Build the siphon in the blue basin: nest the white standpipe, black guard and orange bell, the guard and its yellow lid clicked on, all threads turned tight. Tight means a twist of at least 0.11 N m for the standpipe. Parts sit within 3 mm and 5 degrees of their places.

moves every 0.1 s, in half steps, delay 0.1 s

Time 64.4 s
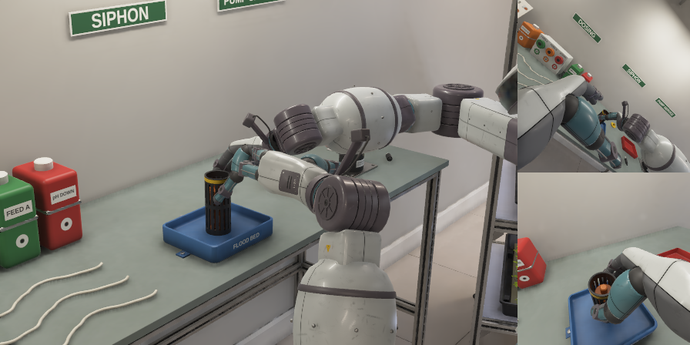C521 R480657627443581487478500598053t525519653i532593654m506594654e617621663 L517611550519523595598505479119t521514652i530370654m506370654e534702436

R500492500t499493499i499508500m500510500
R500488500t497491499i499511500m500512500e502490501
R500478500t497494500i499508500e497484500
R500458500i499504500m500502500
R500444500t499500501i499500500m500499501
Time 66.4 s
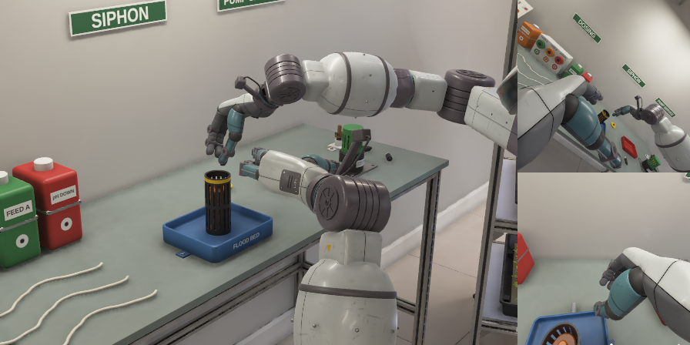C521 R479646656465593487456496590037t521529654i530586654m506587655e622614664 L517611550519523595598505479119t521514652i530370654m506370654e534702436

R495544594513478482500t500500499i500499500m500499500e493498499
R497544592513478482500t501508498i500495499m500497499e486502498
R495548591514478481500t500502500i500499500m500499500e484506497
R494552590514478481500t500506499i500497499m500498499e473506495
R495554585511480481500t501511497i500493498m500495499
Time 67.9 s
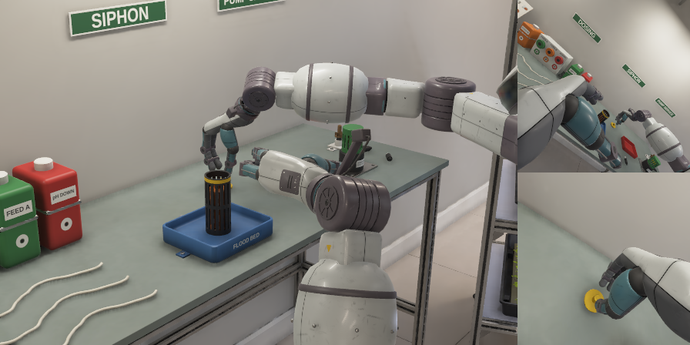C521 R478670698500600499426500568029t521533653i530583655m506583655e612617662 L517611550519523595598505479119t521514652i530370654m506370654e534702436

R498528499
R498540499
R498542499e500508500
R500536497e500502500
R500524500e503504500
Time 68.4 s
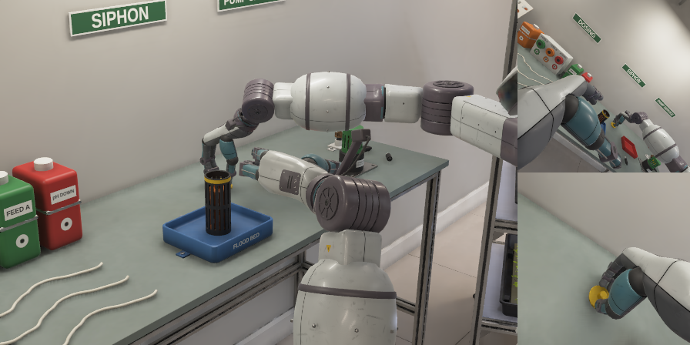C521 R478679698501600500426500568029t521533653i530583655m506583655e611619662 L517611550519523595598505479119t521514652i530370654m506370654e534703436

R500510500502498501500
hold
R500510500
hold
Ri500499500m500499500
R500506500i500495500m500495500
R500502500
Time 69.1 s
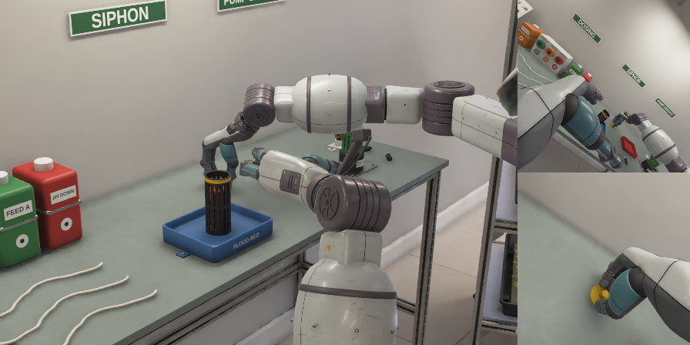C521 R478679698499600501426499567029t521533653i530582655m506582654e612619662 L517611549519523596598506479119t521514652i530370654m506370654e534703436

Ri500495500m500495500
Ri500495500m500495500
Ri500495500m500495500
Ri500494500m500495500
Ri500494500m500495500
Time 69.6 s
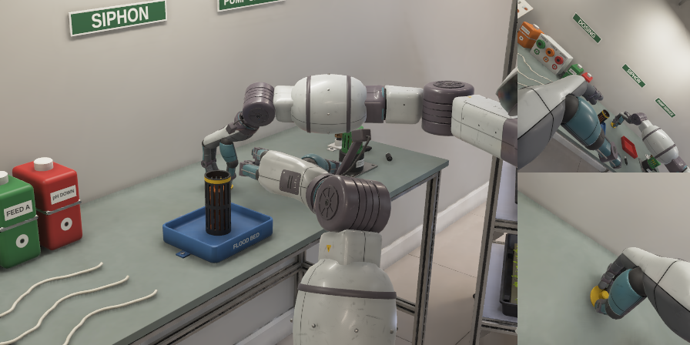C521 R478679698500600501426499567021t521533653i530575655m506574655e612619662 L517611549519523596598505479119t521514652i530370654m506370654e534703436

Ri500494500m500495500
Ri500493499m500495500
Rt500501500m500499500
Rt501510498i500495498m500498498
Rt502518496i500491496m500496497
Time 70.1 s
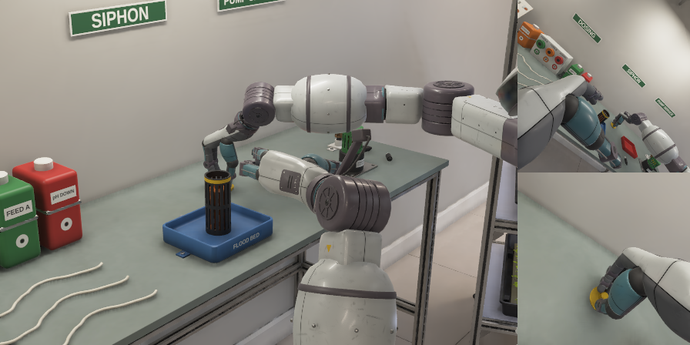C521 R478679698500600501426499567013t521533653i530567654m506568655e612619662 L517611550519523596598505479119t521514652i530370654m506370654e534703436

Rt502524493i499488494m500493496
Rt502520494
Rt501520494i499488496m501491497
Rt501517495i500489496m501492497
R502500501t501519494i500488495m501491496
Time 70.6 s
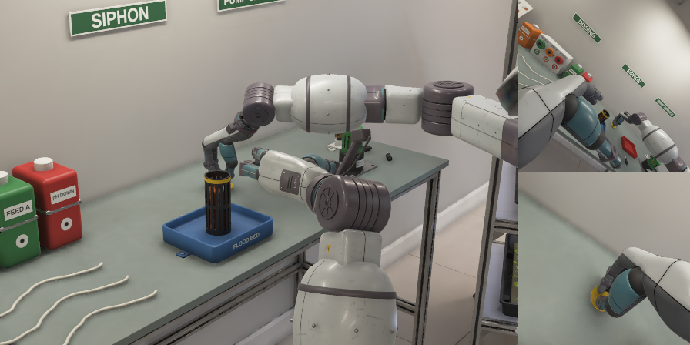C521 R478679698500600501426500567006t522540652i529564653m505568654e611619662 L517611550519523596598505479119t521514652i530370654m506370654e534703436

R500488500500498500500
R500470497500496500500t501518495i499489496m501490496
R499446492500488500500t500514497i499492498m501491497
R500428482500482500500
R500412463500476500500t501515496
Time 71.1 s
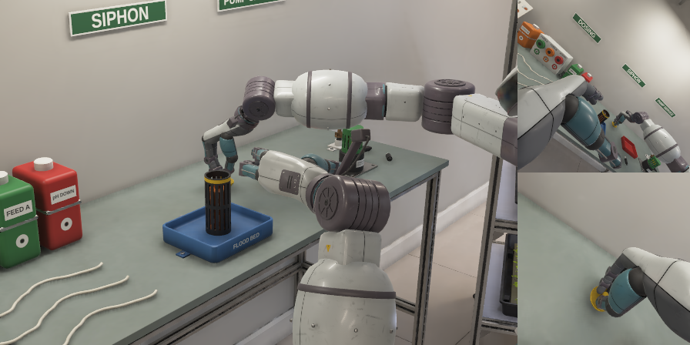C521 R478672697500600501422500562006t522539653i530563654m506567655e613617662 L517611550519523595598505479119t521514652i530370654m506370654e534703436

R502408446500472500500e513470503
R499410431500470500500t501517495e509468502
R500418421498472499500t501519494i499491496m500491496e504472501
R500430412498470499500t501522493i499489495m500490495e504480501
R498434408498470499500t501523492m501489494e500482500
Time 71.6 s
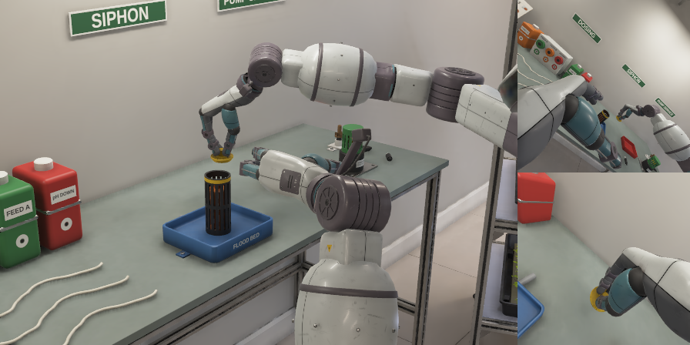C521 R478651683500600501410499544005t522539653i530562654m506567655e615611663 L517611549519523595598506479119t521514652i530370654m506370654e535702436

R499440404497470500500e496484499
R501448398497470500500i499489495e496486499
R502456394498470499500e494488498
R501466389498470499500e487494497
R498474387498470499500e485492495
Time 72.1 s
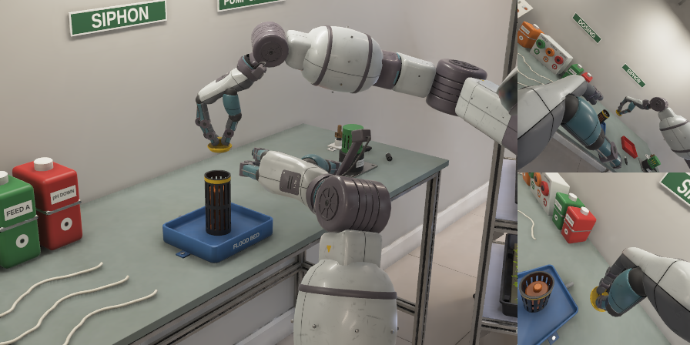C521 R479637657500600501402500518005t522540653i530562654m506567655e615608663 L517611550519523595598505479119t521514652i530370654m506370654e534703436

R499488388498472499500e483498496
R499496401497474500500e483500496
R500510418498478499500e487506497
R499512441498484499500e490500496
R500514460498490499500t501519494i499491496
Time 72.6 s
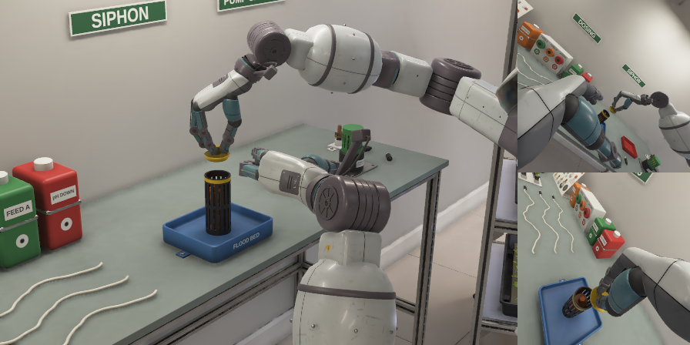C521 R478634631500600501400500494005t522540653i530562654m506567655e611607662 L517611550519523596598505479119t521514652i530370654m506370654e534703436

R500508479497494500500t501516495i499493497m500490495
Rt501515496
Ri499493497
hold
hold
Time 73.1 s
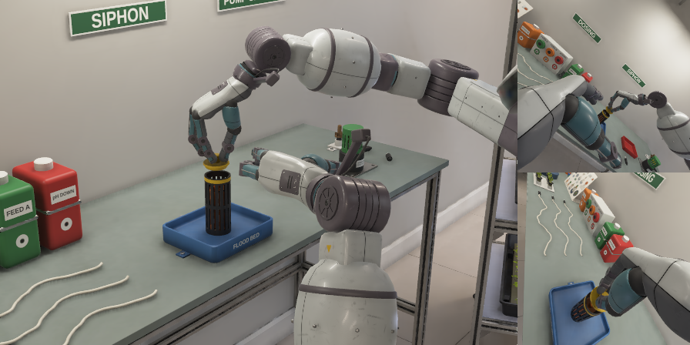C521 R478636626500600500401500489005t522539653i530563654m505567655e610607661 L517611550519523595598505479119t521514652i530370654m506370654e535702436

R503506500
R503512500
R503518500
R502520501
R500522500
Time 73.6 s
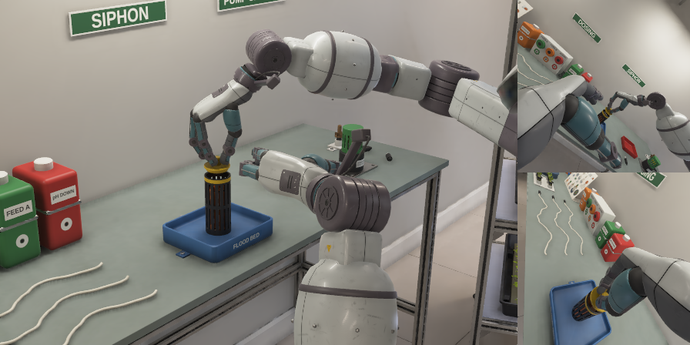C521 R479638625500600500401500489005t522539653i530563654m505567655e611608662 L517611550519523595598505479119t521514652i530370654m506370654e535702436

R500520500
R500518500
R500516500
R499516502t500516495i500494497
R499520502t500518494i500492496
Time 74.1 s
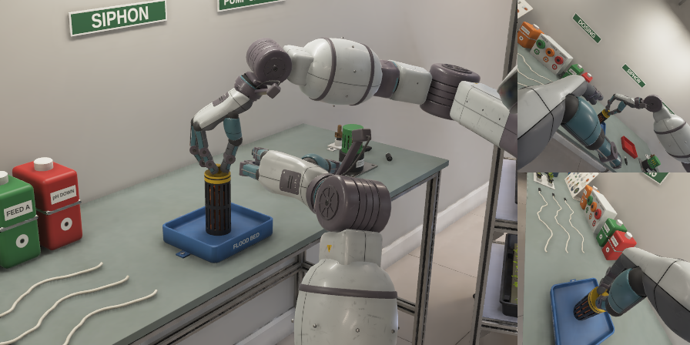C521 R479642625500600500401500489005t522539653i530562654m505566654e612610662 L517611549519523596598506479119t521514652i530370654m506370654e535702436

R499522502t500520493i499491496m501490495
R499526502500500500500t500523493i499490496m501489495
Rt500522493
Rt502522493i500488495m502491496
Rt502522493
hold
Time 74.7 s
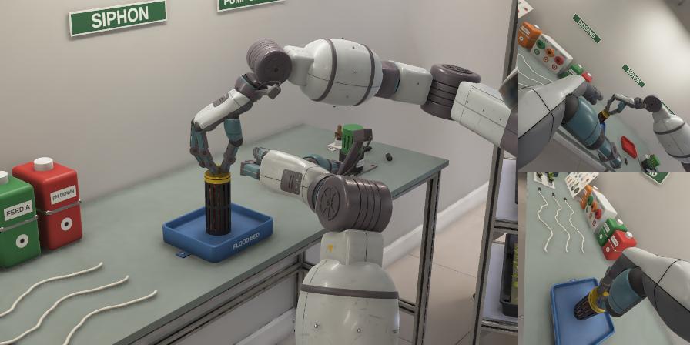C521 R479642625500600500401500489004t522539653i531562653m505567654e612610662 L518611549519523596598506479119t521514652i530370654m506370654e535702436

Rt501518495i498491496m501492497
R499524502t500506499i499497499m500497499
R499522502t500499500i500501500m499500500
R499520502m500501500
R499516502t500499500i500501500m500501500
R499514502t500498500i500501500m500502500
R499510502t500496500i500504500m500504500
Rt500492500i500511500m500510500
R500504503t499488501i500521500m500517500
R502494501t499483501i499520501m501521500
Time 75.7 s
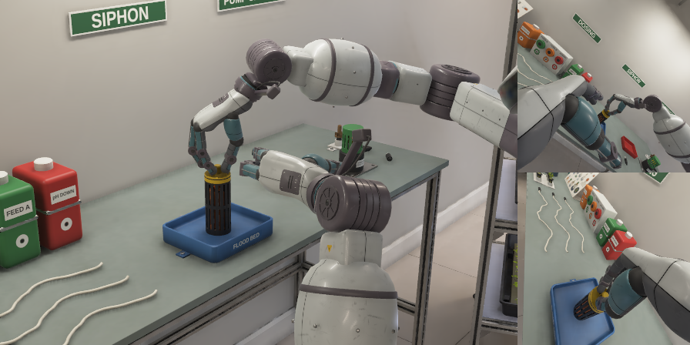C521 R479642626500600500401500489012t522537652i531567653m505571654e612610662 L517611549519523596598505479119t521514652i530370654m506370654e535702436

R502478501t499479501i499518501m501521499
R510454504i499511501m500511500e504482501
R522436508i500509500m500506500e511472502
R547430519i500508500m500503501
R567432529i500505500
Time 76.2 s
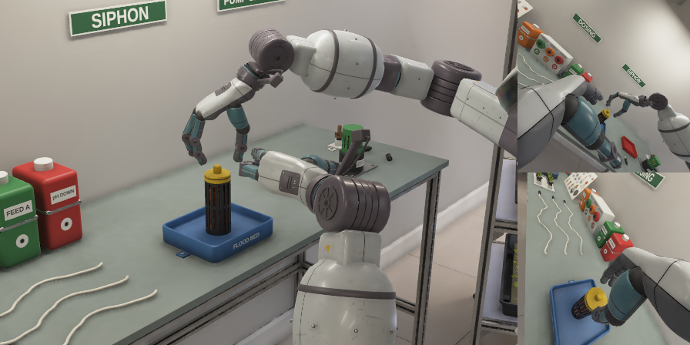C521 R481635627500600500401500489060t521514653i530593654m506596654e613607662 L517611550519523595598505479119t521514652i530370654m506370654e534703436

R576450534t500501500
R566464531t500502500
R551482523t500503500
R534492516t500503500
R518498507
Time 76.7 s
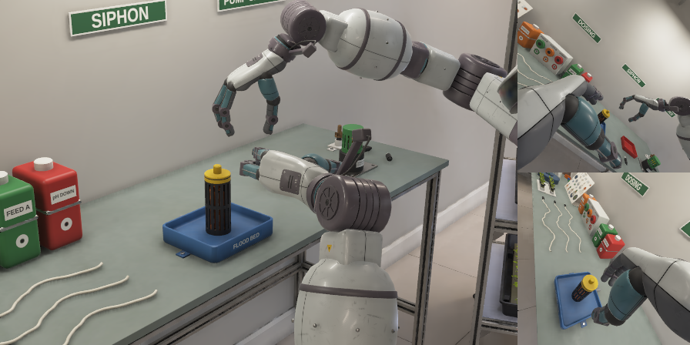C521 R498622634499600500401499489062t521515653i530598654m506598654e627605665 L517611550519523595598505479119t521514652i530370654m506370654e535702436

R506498502
R500500500
hold
hold
hold
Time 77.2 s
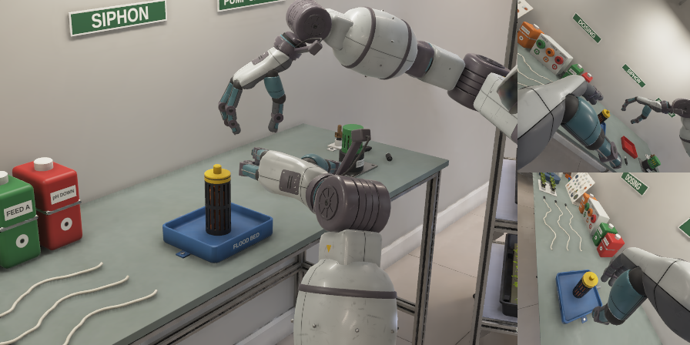C521 R500622635499600500401499489060t521517653i530598654m506598654e629606665 L517611550519523596598505479119t521514652i530370654m506370654e535702436

hold
hold
hold
hold
hold
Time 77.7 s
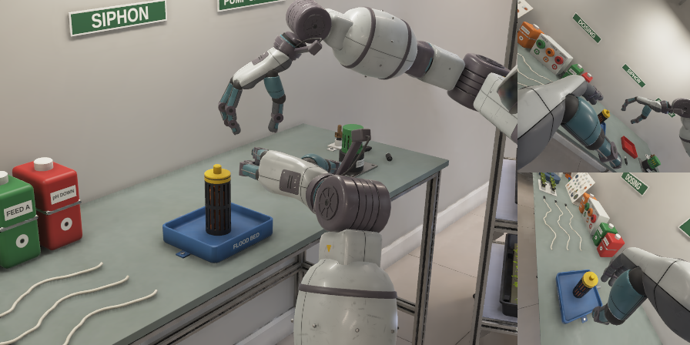C521 R500622635499600500401499489060t521517653i530598654m506598654e629606665 L517611550519523595598505479119t521514652i530370654m506370654e535702436

hold
hold
hold
hold
hold
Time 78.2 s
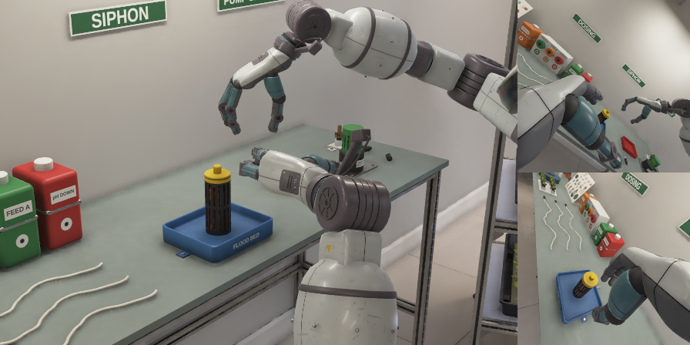C521 R500622635499600500401499489060t521517653i530598654m506598654e629606665 L517611550519523595598505479119t521514652i530370654m506370654e535702436

done
